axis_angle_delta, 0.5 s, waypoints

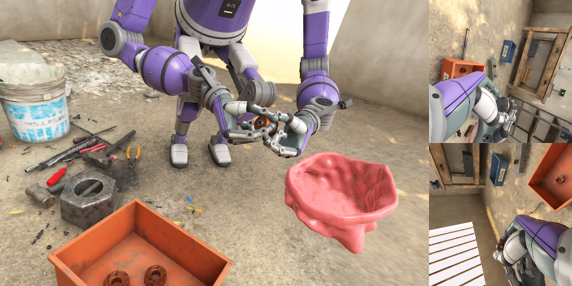R 536 -30 466, 66 68 33, 67 -33 -67, 0, tips 16 34 123, 18 52 122, 6 46 60, -11 43 56. L 520 -19 450, 11 -91 40, -66 23 71, 18, tips 14 -23 124, 16 -68 126, 7 -45 63, -11 -43 56. Camera 881 -257 652, -80 29 -52, 24 96 16

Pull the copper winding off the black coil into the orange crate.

right position: 0.3 -0.9 0.2; rotation: -0.94 -0.19 -0.28 1.1; gripper: 0.0; thumb: 0.2 3.1 -1.4; index: 0.4 -2.3 -1.3; middle: 0.0 -0.1 0.2
left position: 0.0 1.4 -0.8; rotation: 0.63 0.38 0.68 0.9; gripper: 0.3; thumb: 0.3 -2.9 -1.0; index: 0.4 2.9 -1.1; middle: 0.0 0.1 0.1; ring: 0.0 0.0 0.0
